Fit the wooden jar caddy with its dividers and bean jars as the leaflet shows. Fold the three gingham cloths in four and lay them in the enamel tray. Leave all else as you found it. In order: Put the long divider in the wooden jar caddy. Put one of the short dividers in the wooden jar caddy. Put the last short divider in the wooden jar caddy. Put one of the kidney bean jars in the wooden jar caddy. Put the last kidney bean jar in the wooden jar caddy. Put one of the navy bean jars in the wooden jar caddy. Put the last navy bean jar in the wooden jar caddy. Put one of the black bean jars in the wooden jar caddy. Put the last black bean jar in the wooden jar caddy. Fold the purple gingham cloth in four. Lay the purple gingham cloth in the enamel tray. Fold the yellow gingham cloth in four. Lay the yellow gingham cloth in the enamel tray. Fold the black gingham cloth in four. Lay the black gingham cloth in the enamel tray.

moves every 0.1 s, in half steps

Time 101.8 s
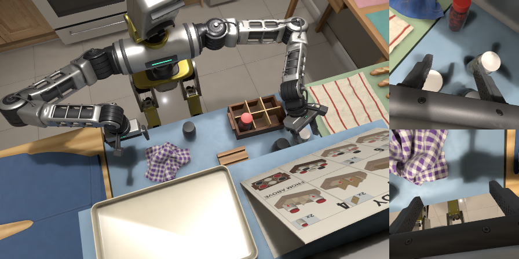C567 R432720330500600500404500473110e360665338 L595720326544573448424500435069e586688426

L548522449
L544528448
L542528448
L542528448
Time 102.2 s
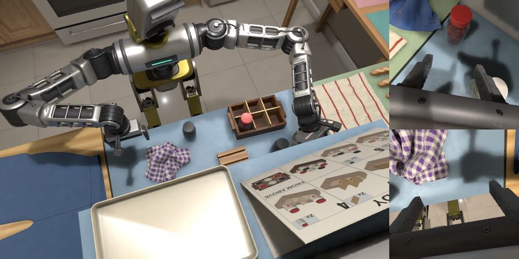C567 R432720330500600500404500473110e360665338 L605726314544573448424500436069e586690416

L543526446
L545526446
L545524446
L543520446e483506439
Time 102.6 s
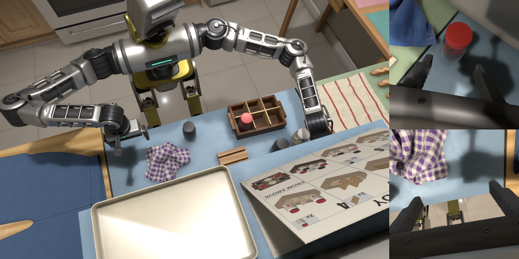C567 R432720330500600500404500473110e360665338 L615732302544574448424500436069e583693404

L540516447e480500442
L537512453
L530508466
L520504476
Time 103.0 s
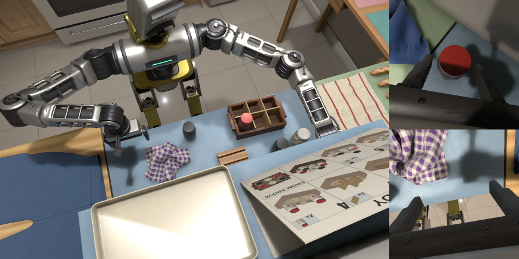C567 R432720330500600500404500473110e360665338 L623735293544574448423500436069e578693392

L509502488
hold
hold
L504498499500500500489
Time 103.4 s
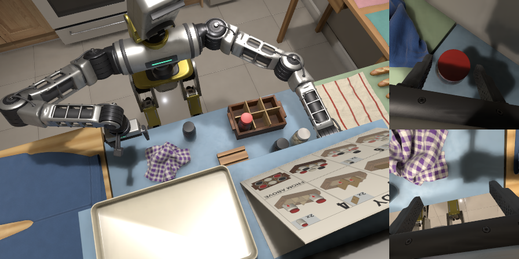C567 R432720330500600500404500473110e360665338 L623735292544573448423500436069e577694390

L509496496
L505496497500500500480
hold
hold
hold
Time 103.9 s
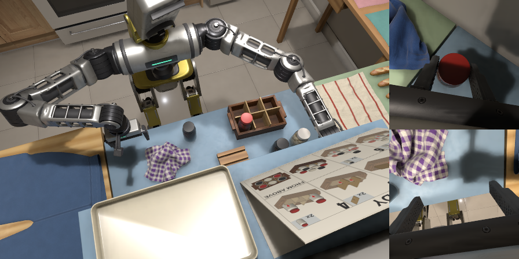C567 R432720330500600500404500473110e360665338 L624734292544573448423500436049e577693389

L500502500500500500490
L500502500500500500490
L500500500500500500490
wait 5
L499490506
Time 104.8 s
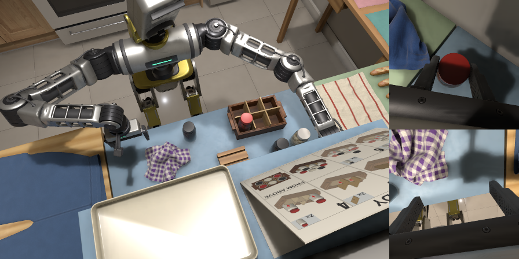C567 R432720330500600500404500473110e360665338 L624734292544573448423500436048e577693389

L497482516
L493474533500504500500
L487474550500508500500
L484476564498510500500
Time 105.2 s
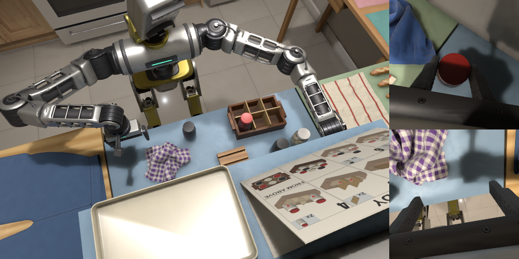C567 R432720330500600500404500473110e360665338 L623730299542573447422500438048e581692398

L482478570500512500500
L486474571500518500500
L489470569500522500500
L491468570500524500500
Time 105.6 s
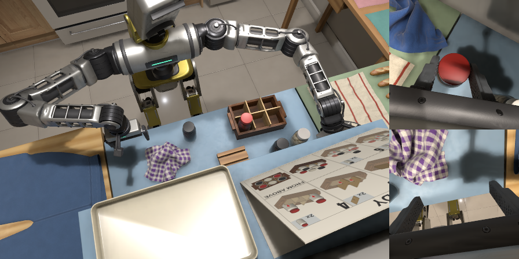C567 R432720330500600500404500473110e360665338 L620725314535574442414500448048e586690417

L491466570500526500500
L491462568498526500500
L490456563498526500500
L491450559500528500500
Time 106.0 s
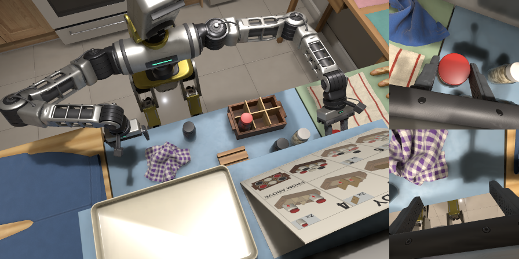C567 R432720330500600500404500473110e360665338 L618717329523573436406500466048e586687433

L489448557500528500500
L487448559500528500500
L485448558498528500500
L473460558498528500500
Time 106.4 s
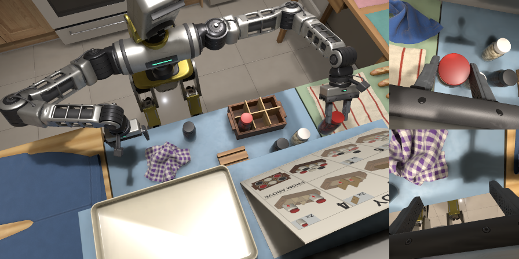C567 R432720330500600500404500473110e360665338 L615706342509573433401500487048e583685444

L459474556500530500500
L449486556500530500500e485502550
L443494555500530500500
L439498554500530500500
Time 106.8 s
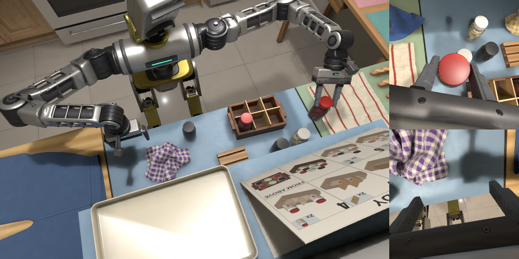C567 R432720330500600500404500473110e360665338 L604703355493573432400500509048e580684455

L439500554500530500500
L437500554500532500500
L437500552500532500500
L435502545500526500500
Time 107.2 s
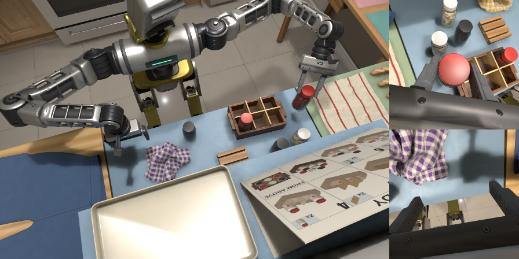C567 R432720330500600500404500473110e360665338 L590703367478573436405500533048e574685465

L430506540500520502500
L429510535500518502500
L431512532500516500500
L443522526500514500500
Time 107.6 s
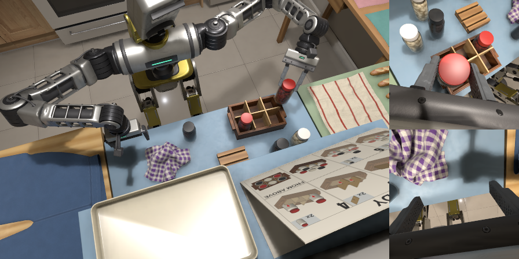C567 R432720330500600500404500473110e360665338 L575705375469573439411500546048e568686473

L456532521500512500500
L477532511
L493526505
L500514500
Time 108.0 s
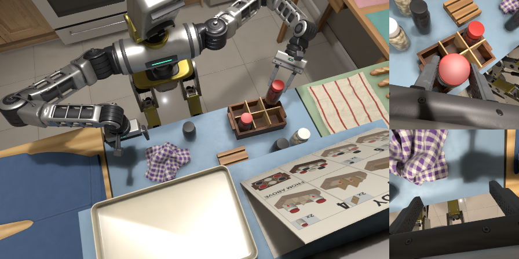C567 R432720330500600500404500473110e360665338 L569712378466573441414500550048e564686477

L500504500
hold
hold
hold
L500502500500500502500
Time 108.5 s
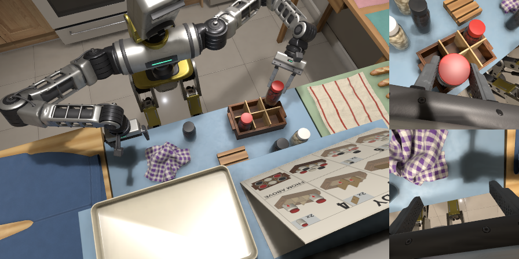C567 R432720330500600500404500473110e360665338 L569713378466573441413500550048e564686477

L500506498498500502500
L500508498496500501500e498512500
L500508500
L500510500
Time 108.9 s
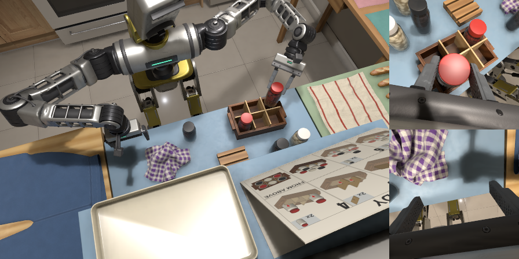C567 R432720330500600500404500473110e360665338 L569715377465572440414500550048e564688477

L500510500
L500510500
L500508500
L500508502
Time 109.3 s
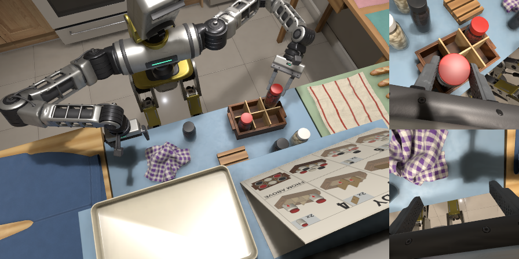C567 R432720330500600500404500473110e360665338 L569717377465572440414500550048e564688478

L500508502
L500508500
L500510500
L500510500
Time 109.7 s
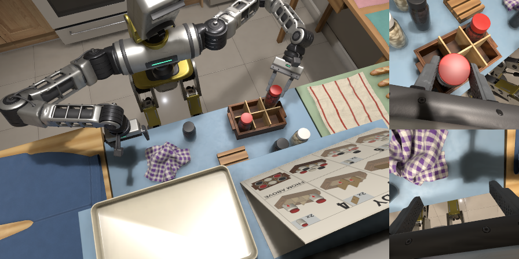C567 R432720330500600500404500473110e360665338 L569720377465572440414500550048e563688478

L500508500
L500508500
L500510500
L500510500
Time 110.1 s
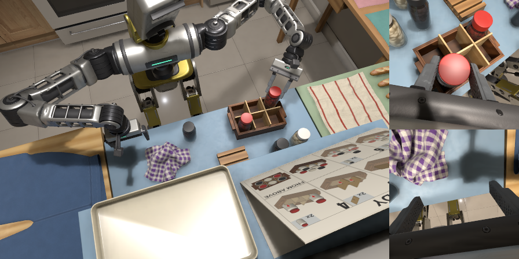C567 R432720330500600500404500473110e360665338 L569722377465572440414500550048e563688478

L500508502
L500508502
L500510500
L500510500
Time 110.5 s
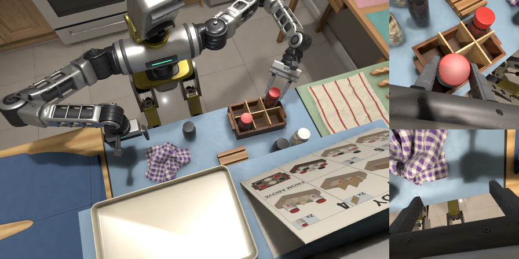C567 R432720330500600500404500473110e360665338 L569725377465572440414500550048e563688478

L500508500
L500508500
L500508500
L500510500
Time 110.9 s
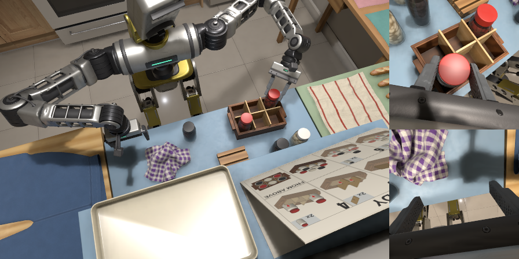C567 R432720330500600500404500473110e360665338 L569727377465572440413500550048e563688478

L500510502
L500508502
L500508500
L500510500
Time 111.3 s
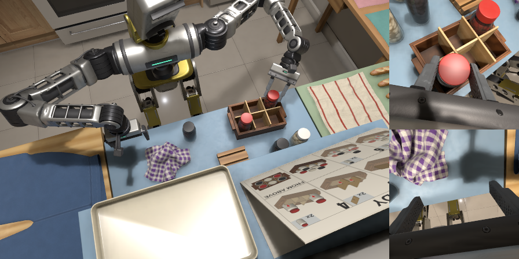C567 R432720330500600500404500473110e360665338 L569729377465572440414500550048e563688478

L500510500
L500508500
L500508500
L500508500
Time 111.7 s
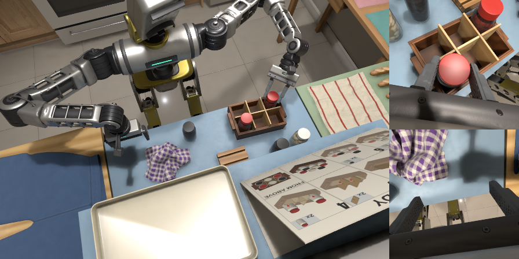C567 R432720330500600500404500473110e360665338 L569732377465572440414500550048e563688478

L500508500
L500510502
L500498500
L502498502
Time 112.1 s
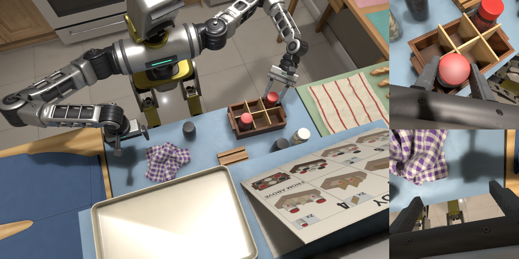C567 R432720330500600500404500473110e360665338 L569732377465572440413500550048e563688478

hold
hold
hold
hold
L500500500500500500518
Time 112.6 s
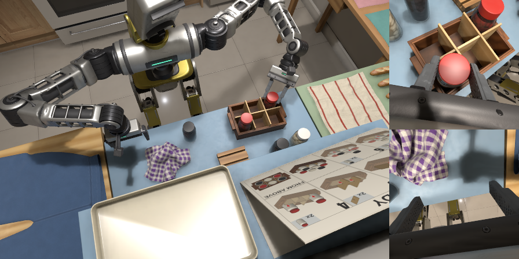C567 R432720330500600500404500473110e360665338 L569732377465572440414500550050e563688478

hold
L502500502
hold
L500500500
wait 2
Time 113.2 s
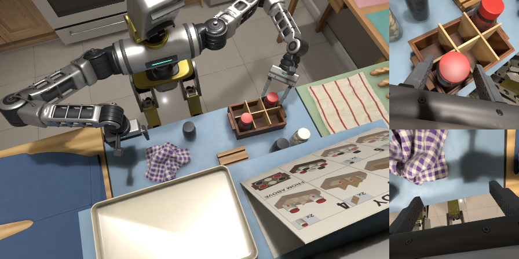C567 R432720330500600500404500473110e360665338 L569732377465572440414500550066e563688478

L500488502
L502474502500500502503
L503456505
L505446503500500500500
